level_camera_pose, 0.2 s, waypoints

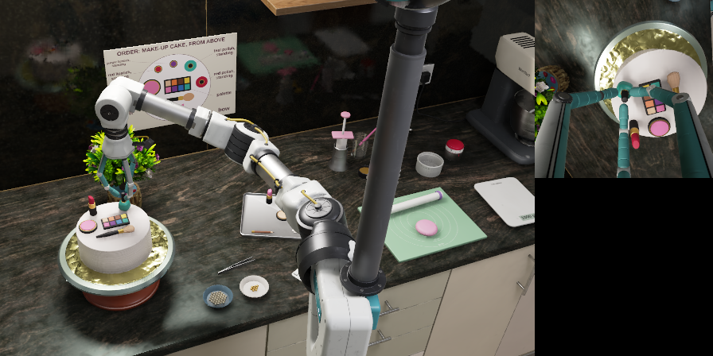R -345 1183 1399, 0 100 0, -42 0 -91, 21, tips 0 -17 200, 15 8 200, -15 8 200. Base. Camera 2395, 3 62 78, 100 -5 0
R414796600500600500458500409021t500500500i500500500m500500500 B500500500

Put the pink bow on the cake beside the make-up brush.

R425786604500600500459500409021t500501500
